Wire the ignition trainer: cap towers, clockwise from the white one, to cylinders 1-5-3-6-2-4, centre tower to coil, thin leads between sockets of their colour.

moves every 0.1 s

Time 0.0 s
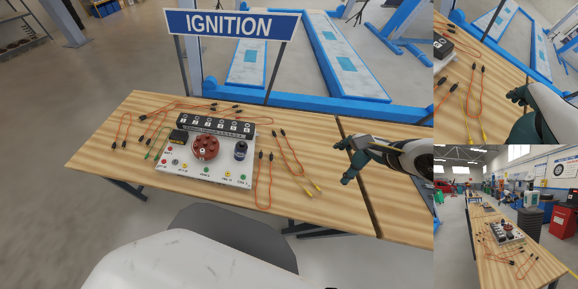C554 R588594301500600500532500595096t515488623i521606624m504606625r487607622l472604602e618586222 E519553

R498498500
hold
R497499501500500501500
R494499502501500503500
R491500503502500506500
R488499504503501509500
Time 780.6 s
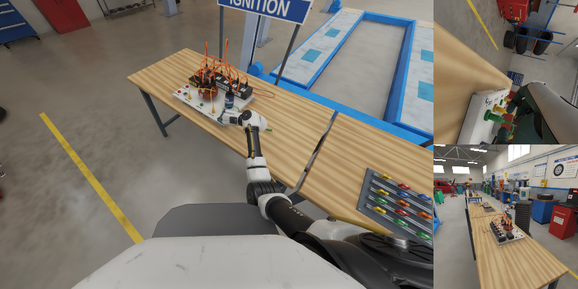C556 R515647395490550586401500488014t518527607i517568608m506543574r490540566l478539560e539622279 E499555

R552483476495495500500l501500500
R553482477495494499500
R552479476494493498500
R550477474493492497500
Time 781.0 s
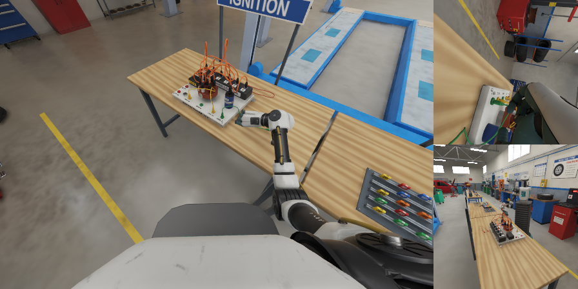C556 R537640384484556581402500480014t518527607i517568608m506543574r490540566l479539560e561622275 E499555

R548474472493491496500
R546474469492491495500
R544475466491491494500
R541475463489490493500
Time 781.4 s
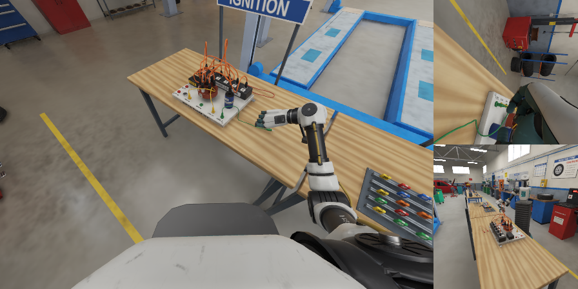C556 R555631373479565573405503469014t518527607i517568608m506543574r490540566l479539560e584614271 E499555

R538476460488490492500
R536478458487491491500
R534481455486492490500
R532483454485492490500
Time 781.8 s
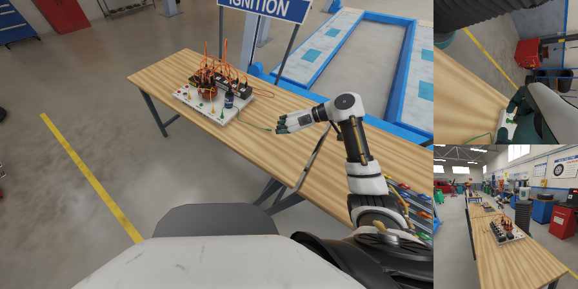C556 R572622353480581555412509454014t518527607i517568608m506543574r490540566l479539560e603601265 E499555

R530488452483492488500
R528494451482493487500
R526501450482494486500
R524509451482495485500
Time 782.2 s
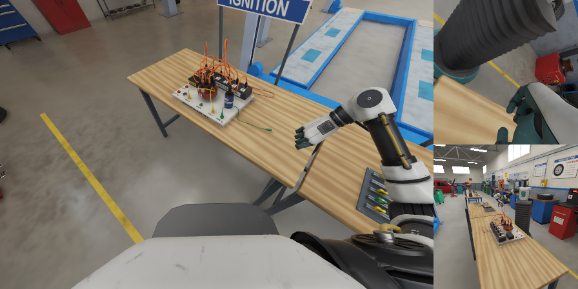C556 R585621332492595532419512442014t518527607i517568608m506543574r490540566l479539560e615589257 E499555

R522517452482496485500
R521524453483497485500
R519529455484498486500
R517531455485498487500
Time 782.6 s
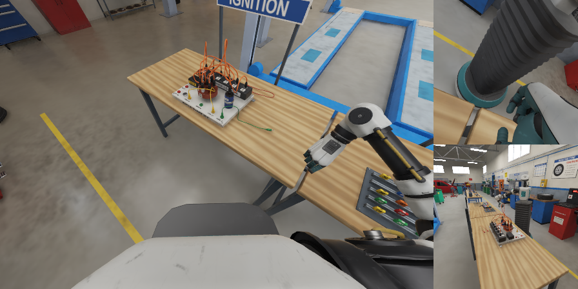C556 R596631311512599508425514435014t518527607i517568608m506543574r490540566l479539560e619584249 E499555

R515531455486499488500
R514531455487500489500
R514529456488500490500
R514525457489501492500
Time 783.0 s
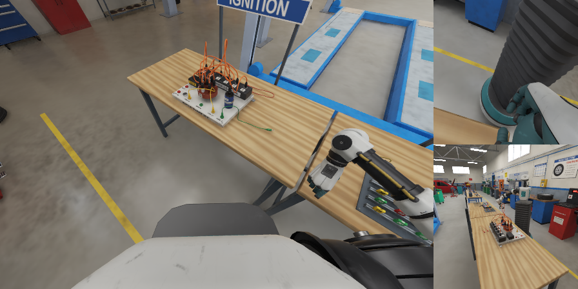C556 R603645291528595489428514432014t518527607i517568608m506543574r490540566l479539560e620583240 E499555

R512518462490502494500
R510512470491502496500
R507506481494501497500
R503502491
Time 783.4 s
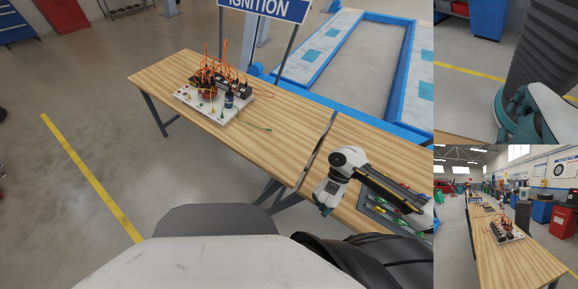C556 R608651278534591478427510432014t518527607i517568608m506543574r490540566l479539560e622578236 E499555

hold
hold
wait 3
R499498501
hold
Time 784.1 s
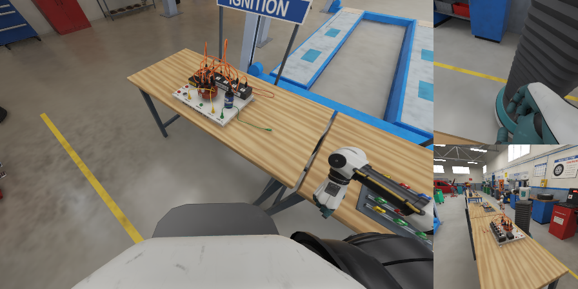C556 R608651277535591477427510432014t518527607i517568608m506543574r490540566l479539560e622578236 E499555

R499499501
hold
hold
R499498500
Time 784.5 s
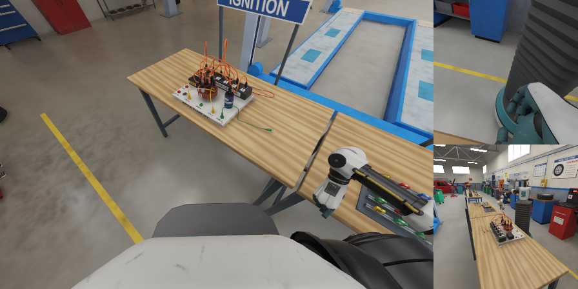C556 R608651277535591477427510432014t518527607i517568608m506543574r490540566l479539560e622579236 E499555

R499493500e499497499
R499485500e498492498
R500477500e498484498
R499473500e500477499
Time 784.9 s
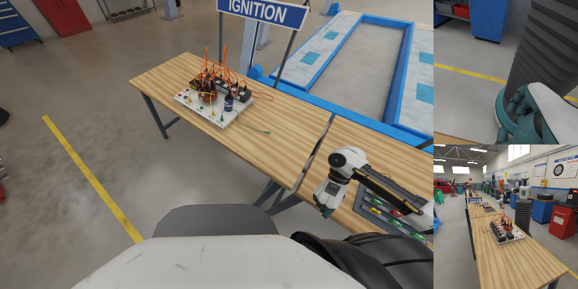C556 R608651278535591477427510432014t518527607i517568608m506543574r490540566l479539560e621580237 E499555

R499472500e501475500
R499475500e499479499
R499479500e497486497
R499485500e492498495
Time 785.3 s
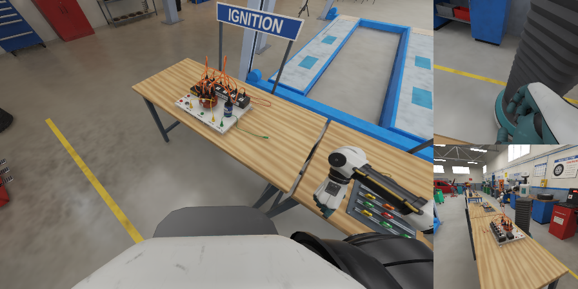C555 R608651280535591477427510432014t518527607i517568608m506543574r490540566l479539560e621580238 E499555

Re493504496
hold
R498500500
hold
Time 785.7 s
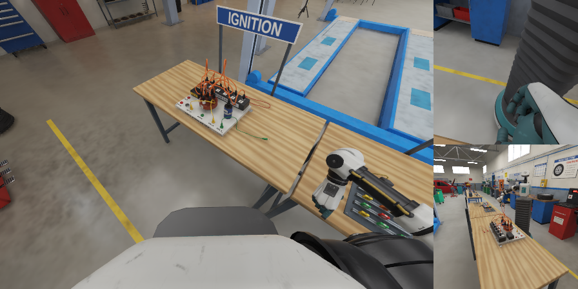C555 R608652280535591477427510432014t518527607i517568608m506543574r490540566l479539560e620584236 E499555

hold
hold
B501499505
B502497513
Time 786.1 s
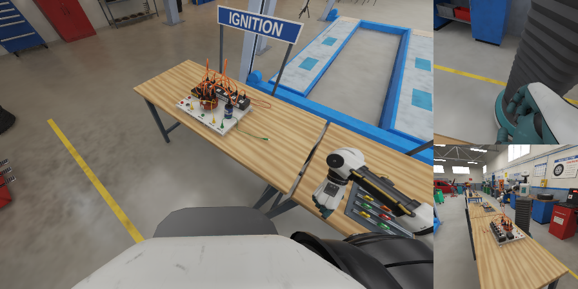C555 R608652280535591477427510432014t518527607i517568608m506543574r490540566l479539560e620583237 E499555

B503495523
B504494533
B506492542
B507490551
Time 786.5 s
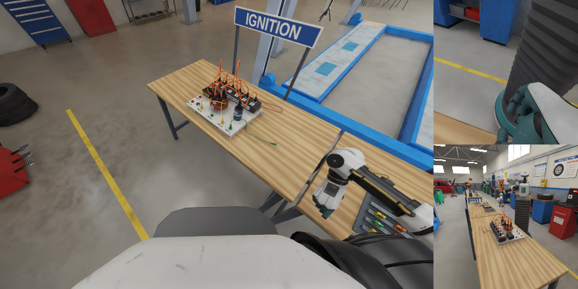C555 R609652280535591477427510432014t518527607i517568608m506543574r490540566l479539560e620583234 E499555

B508489558
R499499501 B509488564
B511487570
B511486574
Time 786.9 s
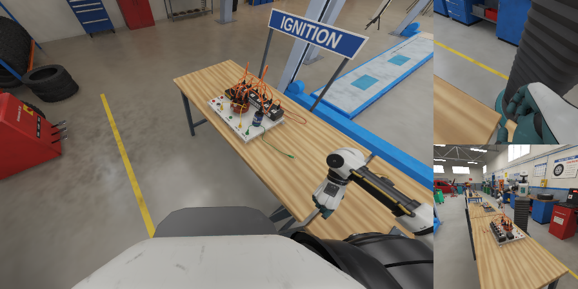C555 R608652280535591477427510432014t518527607i517568608m506543574r490540566l479539560e619583233 E499555

B511485578
B512485581
B512485581
B512485582
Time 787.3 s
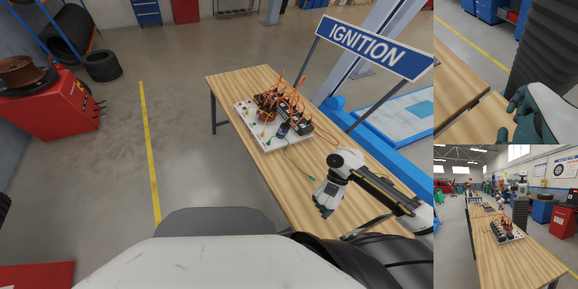C555 R608652280535591477427510432014t518527607i517568608m506543574r490540566l479539560e619583232 E499555

B512485581
B512485579
B511486575
B510487569
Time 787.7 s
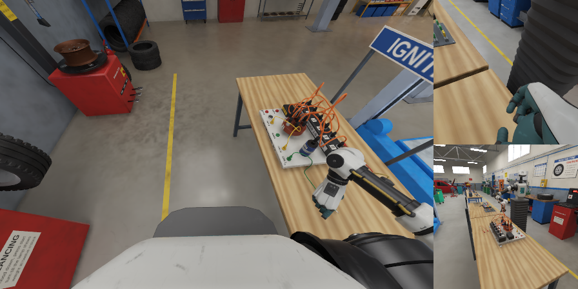C555 R608652279535591477427510432014t518527607i517568608m506543574r490540566l479539560e619583233 E499555

B509488564
B508489557
B507490550
B506492542
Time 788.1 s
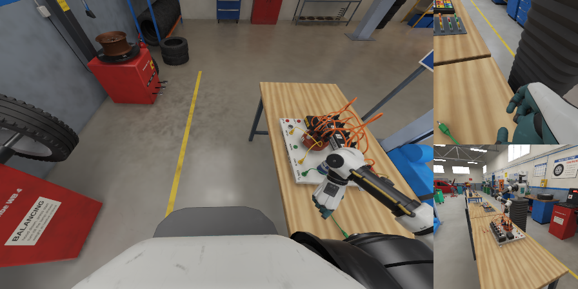C555 R608652279535591477427510432014t518527607i517568608m506543574r490540566l479539560e620583236 E499555

B505494532
B503496522
B502497513
hold
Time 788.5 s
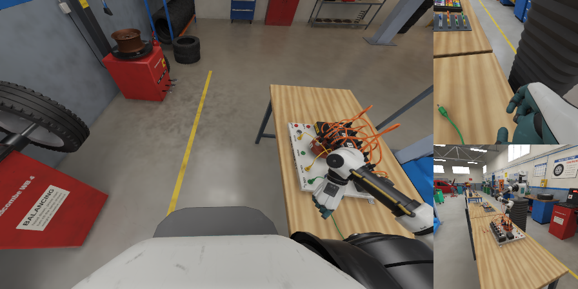C555 R608652279535591477427510432014t518527607i517568608m506543574r490540566l479539560e620583236 E499555

hold
hold
hold
hold
E499500
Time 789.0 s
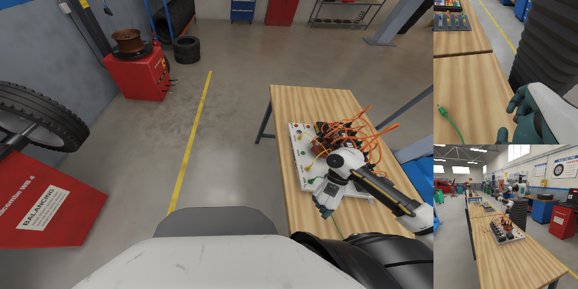C555 R608652280535591477427510432014t518527607i517568608m506543574r490540566l479539560e620583237 E499555

E488500
E465500
E433500
E400500
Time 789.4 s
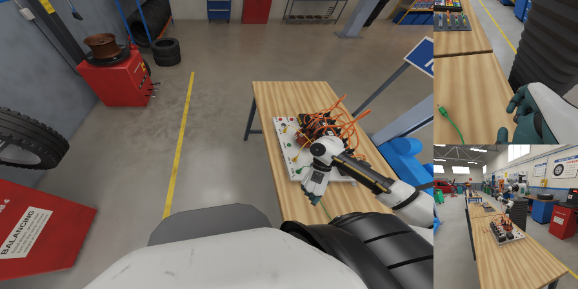C555 R599652297538591483440510421014t518527607i517568608m506543574r490540566l479539560e618583257 E489555

E373500
E355500
E348500
E353500
